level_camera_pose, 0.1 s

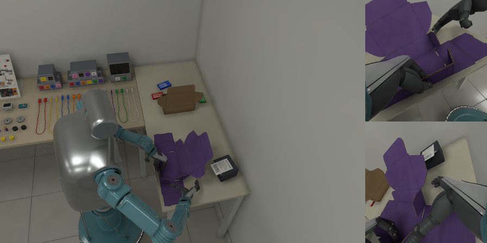R 96 1524 794, -45 29 85, 86 38 33, 96, tips 15 -37 106, 21 130 107, 4 131 108. L -46 1555 887, -13 94 -31, -94 -21 -25, 0, tips 14 -39 124, 17 -51 124, 5 -53 125. Base. Camera 2387, 5 78 63, 100 -6 0
R524881448455529585586538533096t500500500i500500500m500500500 L489889472487594469406479475000t500500500i500500500m500500500 B500500500

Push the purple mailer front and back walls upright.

R523881452457530585587537531096t500503503i500497503m500497503 Lt505474488i503514493m500510495
